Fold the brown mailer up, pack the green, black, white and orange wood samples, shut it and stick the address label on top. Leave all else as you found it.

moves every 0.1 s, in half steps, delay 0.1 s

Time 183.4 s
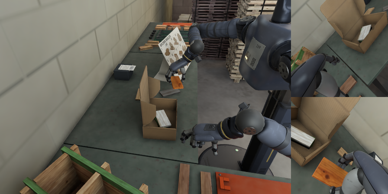C535 R541644487499600500400499494052t515510624i523577626m506577625r490542556l478542551e579599569 L545642368491599505586510451096t515512623i524394624m507394625r490460566l479461559e639628331

R486498401500490497500e436510410
R479496402499490498500e443500409
R479496402500492500500
R480496401500492500500
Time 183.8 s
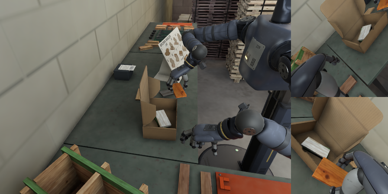C535 R538644465500600500401500486052t515510624i523577626m506577625r490542556l478542551e565602550 L545642367491599505586510451096t515512623i524394624m507394625r490460566l479461559e639628331

R479496402498490501500
R484498427498492501500
R493498467
R499498496
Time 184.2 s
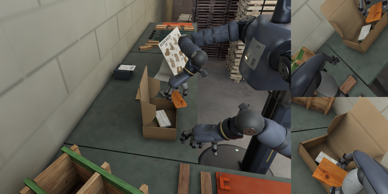C535 R534643445500600500402500480052t515510624i523577626m506577625r490542556l478542551e558603531 L545642367491599505586510451096t515512623i524394624m507394625r490460566l479461559e639628331

hold
hold
hold
R461506486e494490487
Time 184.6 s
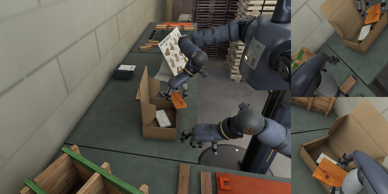C535 R534643444500600500402500480052t515510624i523577626m506577625r490542556l478542551e558603530 L545642368491599505586510451096t515512623i524394624m507394625r490460566l479461559e639628331

R424516473
R420534471
R435556477
R463576487
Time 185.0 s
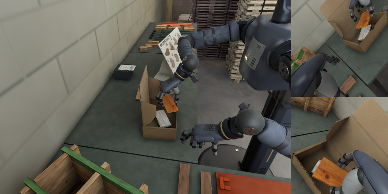C535 R522647439500600500402500480052t515510624i523577626m506577625r490542556l478542551e557603525 L545642367491599505586510451096t515512623i524394624m507394625r490460566l479461559e639628331

R487584498e512538492
R500562503e510526499
R501532502
R500520500
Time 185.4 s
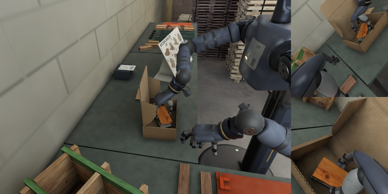C535 R517663438500600500402500480052t515510624i523577626m506577625r490542556l478542551e559610522 L545642367491599505586510451096t515512623i524394624m507394625r490460566l479461559e639628331

R502516499t501515499i500493499m499494499r500501500
Rt500505500i500498500m500498500
R500502500t500499500i500501500m500501500r500499500
Rt500498500i500502500m500502500r500499500
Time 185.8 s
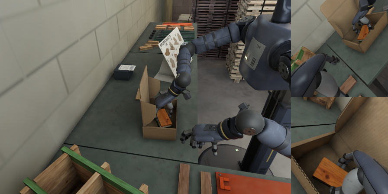C535 R517666438500600500402500480053t514509624i524577626m506578625r490543556l478542551e559611522 L545642367491599505586510451096t515512623i524394624m507394625r490460566l479461559e639627331

Rt500497500i500503500m500504500
Rt500496500i500504500m500504500
Rt500494500i500510500m500508500r500500503l500498503
Rt500498500i500508500m500507500r500499503l501497505
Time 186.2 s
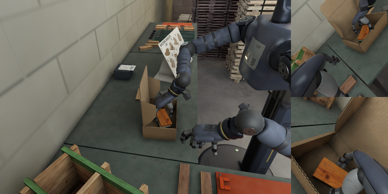C535 R517666438500600500402500480061t514505624i524581626m506582625r490542556l478542551e560612522 L545642367491599505586510451096t515512623i524394624m507394625r490460566l479461559e639628332

Rr500499507l500499503
Rt501502500l501499505
hold
Rr500500502l501499504
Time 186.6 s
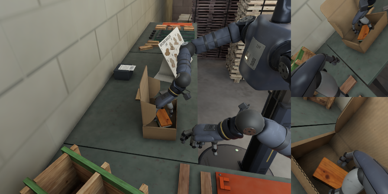C535 R517666438500600500402500480069t515504624i524588626m506588625r490541563l478540556e560612522 L545642367491599505586510451096t515512623i524394624m507394625r490460566l479461559e639628332

Rr500500502
Rr500500502
hold
R500492503t500496500i500504500m500505500 L498496507t500494501i500507501m500504500
R501454507t500488500i500513500m500513500 L491476539501498502500t500486501i500515501m500512500
R506416513t500484499i500517499m500517501 L483456573501496504500t500485501i500514500m500512500
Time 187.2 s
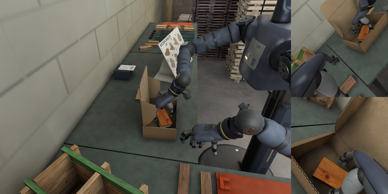C535 R517666438500600500402500480069t515505624i524588626m506588625r490541566l479539559e559611522 L545642368491599505586510451096t515512623i524394624m507394625r490460566l479461559e638627331

R527408525m500513500e489454530 L481446588501494504500i500511500m500512500
R548420535500498500500t500494499 L481446591501494504500i500512500m500512500
R563446543498490501500 L479446589501494504500i500513500m500512500e404482499
R571472552497482503500 L481446588503494503500t500499498i500512500m500512500e392498519
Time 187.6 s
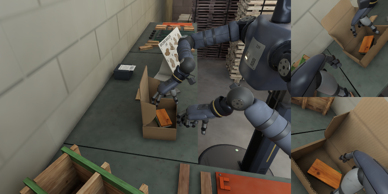C535 R522647443499600500402499479096t515488623i524604625m506606625r490541566l479539559e558603529 L541631386488599506588513454068t515495626i524413625m507410625r490460566l479461559e624622328

R565486563495474504500 L479446589504494505500t500491499i500505500m500512500e384508540
R554494572494466505500 L479446592504496505500t500488500i500505500m500506500e380510556
R545500580494462505500 L479446592501496504500t500488500m500505500e379506570
R539502585494462505500 L479446589501494504500t500499500i500502500m500501500e382496581
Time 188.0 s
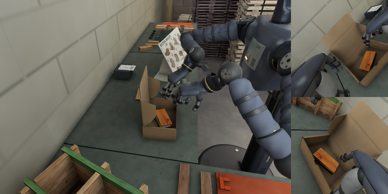C535 R536643456496600496408494461096t515488623i524604625m506606625r490541566l479539559e565602549 L536619405486599507589516458049t515489624i524424625m506424625r490460566l479461559e598622335

R532504586492464507500 L479446589501494504500t500494499i499505499m500506499r500500498l500500499e389486585
R529506586492464507500 L478446588503496503500t500496500i500501500m500502500r500501500l500500501e401464578
R526506586492464507500 L466446580504496505500r500501500e417448563
R526504583494464505500 L451448569502494506500t500497500i500500501m500501500r500500501l500500501
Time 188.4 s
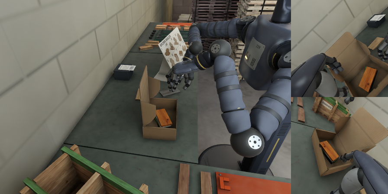C535 R543643475493599489423487437096t515488623i524604625m506606625r490541566l479539559e585597574 L531608425483598507591519462038t515481624i523429625m506429625r490460565l479460559e573618353

R523504578494464505500 L437454552501494504500t501490499i500505500m500505499r500499498l500500498
R515506572492466507500 L428462536503496503500t500499500i500499500m500499500r500499500l501500500
R486512539494468508500 L416466522503496503500i500498500
R451520492494466508500 L408466516502494506500r500500501
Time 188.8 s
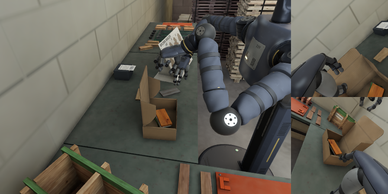C535 R548645492492598482443480420096t515488623i524604625m506606625r490541566l479539559e606589588 L517597438480598507592521466029t516475624i524431625m506431625r490460565l479460559e560609366

R429526464495464507500 L430478508
R425526456495464507500 L467496499
R452516465494474505500 L495500497
R486502483497488503500
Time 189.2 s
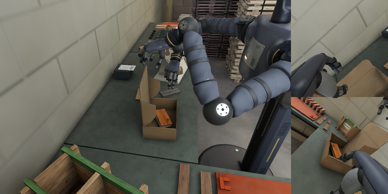C535 R535650487492597475467474409096t515488623i524604625m506606625r490541566l479539559e594594581 L503593440478597507592523469036t515479624i524428626m506427625r490460566l479461560e557604371

R502498499
hold
hold
hold
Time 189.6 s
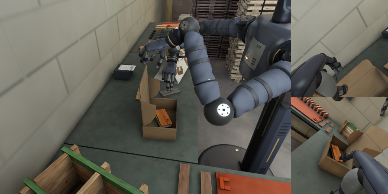C535 R533650485492596473472472408096t515488623i524604625m506606625r490541566l479539559e591596579 L504592440477597508592524469036t515479624i524428626m506427625r490460566l479461560e557605371

L499500498
L499500498
hold
hold
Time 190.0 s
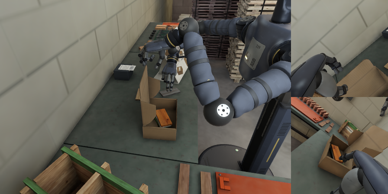C535 R533650485493596474472473408096t515488623i524604625m506606625r490541566l479539559e591596579 L503593440477597508592524469036t515479624i524428626m506427625r490460566l479461560e557605371

R484510487500498500500 L478508505498498494500t500498500i500502500m500501500
R469524479 L458518510496498490500t500496500
R470536481500496500500e471518475 L461532510497498487500t501490498i500505499m500504499r500500498l500500498
R478538487500496500500 L474546507497498487500t500498500i500502500m500501500r500501500l500501500
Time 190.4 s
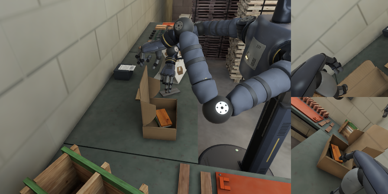C535 R529653483493596474473473408096t515488623i524604625m506606625r490541566l479539559e588598576 L499594441481598506593520469034t515477624i524429626m506428625r490460566l479461560e556604374

R489530494 L490550504495498488500t500502500i501500500m500501500r500500501
R499520498 L500546500496496490500i500499500m500500501r500500501l500500501
R503516500 L502528499498498494500i500499500
R501518502 L500510500
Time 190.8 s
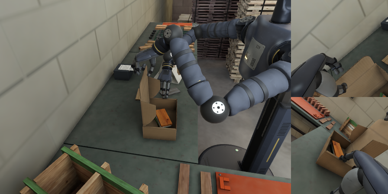C535 R526659481493596473475472407096t515488623i524604625m506607625r490541566l479539559e585601573 L496605441491600503595510471030t515475624i524431625m506429625r490460566l479461560e556607376

R501522502
R501524502i500502499
R501522502m500496502 Lt500497500i500504500m500505500
Lt500496500i500505500
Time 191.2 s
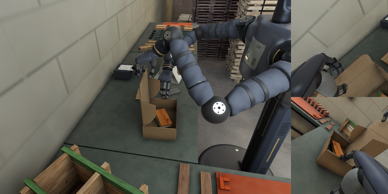C535 R526661481492595471475470408096t515488623i524606624m506610624r490541566l479539559e586603573 L496606442491600502595509470031t515476624i524430625m506430625r490460566l479461560e556607376

Rm500493503 Li500505500m500506500
Lt500497501i500505500m500506500
Rm500492503 Lt500497501i500505500m500506500
Ri500501500m499491503 Lt500496500i500505500m500506500
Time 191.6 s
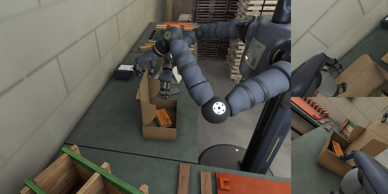C535 R526661481491595470475469408096t515488623i524606624m507610624r490541566l479539559e587603574 L496606442491600502595509471021t515473624i524436625m506436626r490460566l479461560e556607376

Lt500494500i500505500m500506500
Rm499490503 Lt499494500i500505500m500506500
Lt499495500i500505500m500506500
Rm499489503 Lt500494500i500506500m500506500
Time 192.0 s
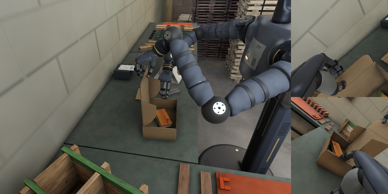C535 R526661481491595470475469408096t515488623i524607624m506610625r490541566l479539559e587604574 L496606441491600502595509471009t515467625i524442626m506444626r490460566l479461560e556607376

Ri500499500 Lt500494500i500506500
Rm499488503 Lt500494500
Lt500494498i499503499m499503498
Rm499487503 Lt501487495i498507497m499507496r500500498l500500498
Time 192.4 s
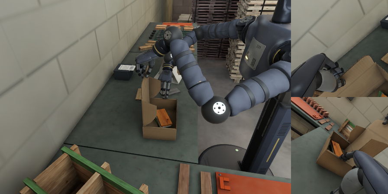C535 R526660481491595470475469408096t515488623i524606624m506609625r490541566l479539559e587604574 L496606441491600502595509471000t515463625i525446626m507449626r490460566l479461560e556607376

Lt502479491i497510495m499510494r500500497
Ri500499501m499486503 Lt502478491i497511495m499511494r500500497l501500497
Lt502478491i497512495m499511494r500500497
Rm500486503 Lr500500497l501499497
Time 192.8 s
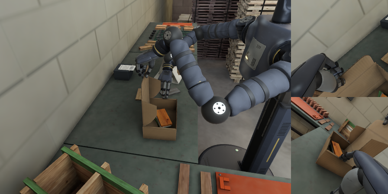C535 R526660481491595470475468408096t515488623i524606624m506609625r490541566l479539559e587604574 L496606441491600502595509471000t515461625i524447626m507450625r490460564l479461558e556607376

R501522502m500485503 Lr500500497
Lr500500497l500500498
Lr500500497l500500498
Rm499484502
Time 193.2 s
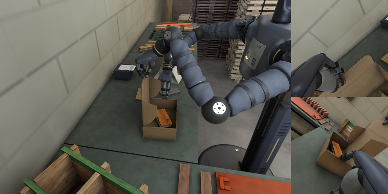C535 R526660481491595470475468408096t515488623i524606624m507608625r490541566l479539559e587604574 L496606441491600502595509471000t516461625i524448626m508450625r490460560l479460554e556607376

Lr500499498l500499498
L496502501
L494502502
Rm499484503 Li497511496r499499499l500499499
hold
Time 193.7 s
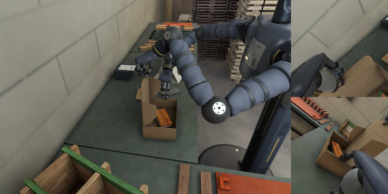C535 R526660481491595470475468408096t515488623i524605624m506607625r490541566l479539559e587604574 L496606441491600502595509471000t516461625i524448626m508450625r491459557l479459552e556607376

hold
Rm499483503 L519504497505500515500i496511495r500499499
Ri500501500 L542510493509500529500
L547516491510500533500
L543522492510500533500
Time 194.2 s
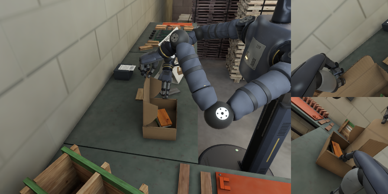C535 R526660481491595470475468408096t515488623i524605624m506608625r490541566l479539559e587604574 L500606441480598506593521471000t515461625i524448626m508450625r490458556l478458551e559612371

Rm500483502 L536530493510500533500e555550447
L532540494512500532500
Ri501502499 L527548495511500531500
Rm501483502 L520556496509500529500
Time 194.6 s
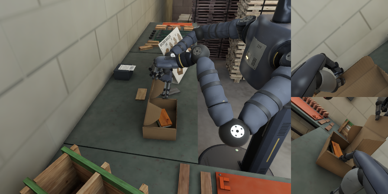C535 R527660481491595470475468408096t515488623i523605625m506607625r490541566l479539559e587603573 L509608439454587514584548475000t515460624i524447626m508449625r490458556l478458551e570622361

Ri501503499m501483502 L511564498509500529500
L504570499509500529500
Ri501504498 L502560499509500529500
L503550500507500526500t501482494i498508497m497510496r500499500
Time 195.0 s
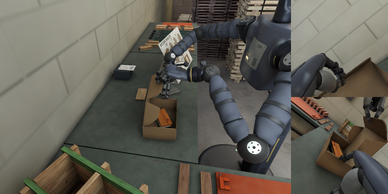C535 R526660481491595470475468408096t515488623i524606624m506607625r490541566l479539559e587603573 L513615438433571521568570480000t515462625i524448625m509447626r490458556l478458551e586634355

Ri499500500m501483502 L501544502502500511500t500493498i499503499m499504499
Ri500501500 L500536500t500500499i500499500m500501500r500501500e519506491
L502534499t500500499i500498500m501499500r500501500e512500490
L504534499499500496500t500500499i500497500m500498500
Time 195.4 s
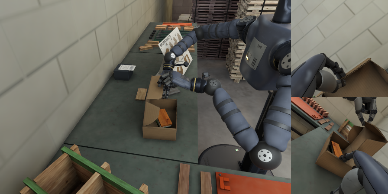C535 R526660481491595470475468408096t515488623i524606624m506606625r490541566l479539559e587603573 L516620438423560523557580482005t515466626i524447626m509446626r490458556l478458551e596640353

R502524506509498495500 L509532498t500500499i500496499m500498499
L511530498t500507499i500488500m500489499r500500503l500501501
L514530498t500518498i500477499m499482498r500501504l501502505
L514528498499500496500t500525499i499479500m499475497r500501508l500501504
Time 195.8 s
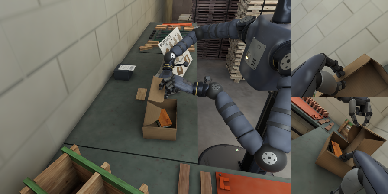C535 R526660481490595470475468408096t515488623i524606624m507606625r490541566l479539559e587604574 L519625437424560523558580482015t515469625i524441625m509438626r490458557l478459551e601641352

Rm500483503 L506502500497500487500t500525500i501473499m495469496r500501506l500501503
R503524503 L498474504493500480500t500514500i499477498m495474495l500500502
Rm500483503 L495460507492500478500t500506500i499483497m497491500r500500502
L491456508493500477500i499492498m501505503l500500502
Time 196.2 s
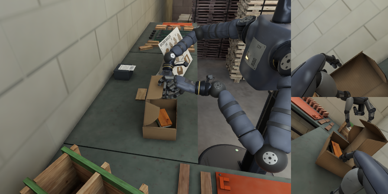C535 R526660481490595470475468408096t515488623i524607624m507607625r490541566l479539559e587604573 L521624437429567522564575481076t515496624i524407625m505403622r490460564l478460556e599640352

L487454506493500477500i500498500m502509504r500500501e426464521
L481456506492500478500i501507502m501506502l500500502e427458523
Ri500499500m499482502 L477458507492500478500i501509502e431458528
L471460506493500477500i500508501
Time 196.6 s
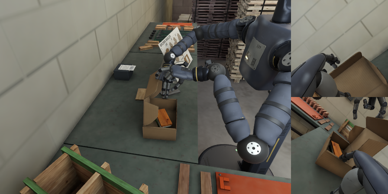C535 R526660481490595470475468408096t515488623i524607624m507607625r490541566l479539559e587604573 L520615439441579518575562477078t515497624i523401624m506408625r490460566l478460558e583632356

L468462506495500478500i500504501l501501501
L467462507495500478500
L464464507493500477500
L458468507492500478500
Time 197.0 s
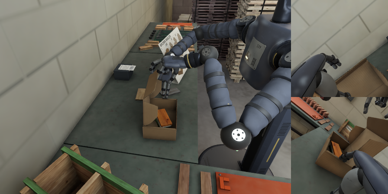C535 R526660481490595470476468408096t515488623i524606624m506606625r490541566l479539559e587603573 L514606440455588514585547474074t515497624i524409625m506409625r490460566l479461560e570623363

Rm499483503 L454476508493500480500
L450486509493500480500
L445496510495500478500
L445504510494500481500
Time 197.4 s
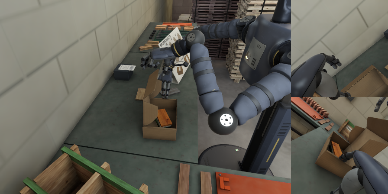C535 R526660481490595470476468408096t515488623i524606624m506606625r490541566l479539559e587603573 L506600442471595508591530472074t515497624i524409626m506409625r490460566l479461560e560613371

L463504506496500490500
hold
hold
hold
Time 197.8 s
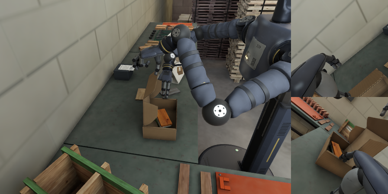C535 R526660481491595469476468408096t515488623i524606624m506607625r490541566l479539559e587604573 L499601443480598506593521471074t515497624i524409626m506409625r490460566l479461560e557609376

hold
Rm500482502
L496504501
hold
L497504500
